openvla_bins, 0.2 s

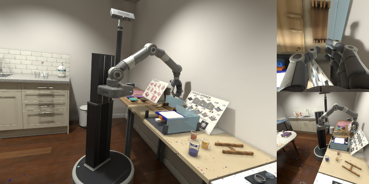R 406 33 1692, 1 97 24, 90 -11 41, 13, tips 0 -19 176, 30 17 178, 0 17 179, -30 17 178. Base. Camera 516, 10 -97 -20

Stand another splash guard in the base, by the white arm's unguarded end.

135 122 166 128 127 128 23 128 128 128 128 128 128 128 128 128 128 128 128 128 128 128
